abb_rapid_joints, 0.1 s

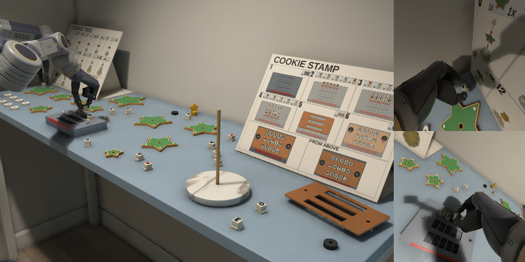R joints 16 49 -90 87 27 -61 52, 444 78 70, -11 6 -99, 88 46 -7, 3, tips 15 35 124, 16 60 125, 6 45 63, -10 43 56, -22 41 51. L joints 91 55 -87 61 19 -79 99, 288 683 37, 0 0 -100, 46 -89 0, 21, tips 15 -22 124, 15 -72 126, 7 -43 74, -10 -40 66, -21 -40 59. Torso joints 699. Base. Camera 418 -1335 473, 27 90 -34, 96 -29 0
T_ROB_R: MoveAbsJ [16.2,48.5,-90.1,86.9,27.2,-61.1,52.0], vmax, fine, tool0;
T_ROB_R: g_MoveTo 2.5;
T_ROB_R: Set_thumb [15.1,35.1,123.9];
T_ROB_R: Set_index [15.5,60.4,125.1];
T_ROB_R: Set_middle [6.5,44.8,62.7];
T_ROB_R: Set_ring [-10.1,43.3,55.7];
T_ROB_R: Set_little [-21.8,41.4,50.9];
T_ROB_L: MoveAbsJ [91.1,54.9,-86.7,61.1,19.2,-79.3,99.1], vmax, fine, tool0;
T_ROB_L: g_MoveTo 20.6;
T_ROB_L: Set_thumb [15.0,-21.9,124.1];
T_ROB_L: Set_index [15.0,-71.8,125.5];
T_ROB_L: Set_middle [6.6,-43.2,74.1];
T_ROB_L: Set_ring [-9.8,-40.2,65.7];
T_ROB_L: Set_little [-21.1,-39.5,59.1];
Set_torso [698.8];
Set_base [0.0,0.0,0.0];

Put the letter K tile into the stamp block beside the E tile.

T_ROB_R: MoveAbsJ [16.7,47.8,-90.3,87.1,26.8,-60.7,52.5], vmax, fine, tool0;
T_ROB_R: g_MoveTo 0.0;
T_ROB_R: Set_thumb [17.3,50.9,118.8];
T_ROB_R: Set_index [18.1,44.4,119.1];
T_ROB_R: Set_middle [6.5,44.8,62.6];
T_ROB_R: Set_ring [-10.4,42.7,55.8];
T_ROB_R: Set_little [-21.4,41.4,50.9];
T_ROB_L: g_MoveTo 20.4;
T_ROB_L: Set_thumb [15.4,-21.7,124.1];
T_ROB_L: Set_index [14.8,-71.7,125.5];
T_ROB_L: Set_middle [6.5,-43.0,73.5];
T_ROB_L: Set_ring [-9.9,-40.2,65.6];
T_ROB_L: Set_little [-20.8,-39.5,59.1];
Set_base [0.1,-0.1,0.0];
